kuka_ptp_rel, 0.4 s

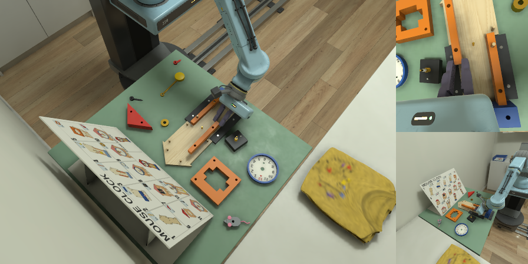R joints 14 58 1 77 -82 63 -75, 662 -283 806, -1 -73 -68, -100 1 0, 13. Torso joints 446. Base. Camera 917 -676 1610, -30 35 -89, 74 67 1

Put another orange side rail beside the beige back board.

PTP_REL {A1 -0.22, A2 1.62, A3 -0.36, A4 -0.13, A5 -0.42, A6 -1.01, A7 1.90}
GRIP(0.0)
